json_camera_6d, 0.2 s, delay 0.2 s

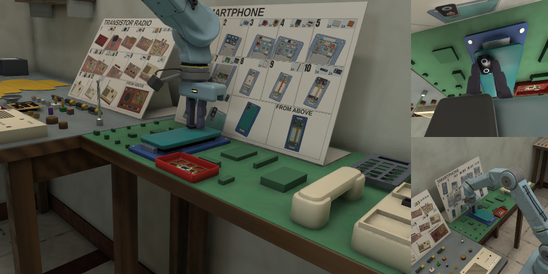R -29 -37 772, -5 96 28, 72 22 -66, 20. Camera 222, 4 -96 -28
{"arm": {"position": [-0.029, -0.037, 0.772], "rotation": [0.692, -0.168, 0.702, 0.720, 0.224, -0.657], "gripper": 0.020}}

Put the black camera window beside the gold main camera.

{"arm": {"position": [-0.029, -0.035, 0.772], "rotation": [0.693, -0.168, 0.702, 0.720, 0.224, -0.657], "gripper": 0.030}}
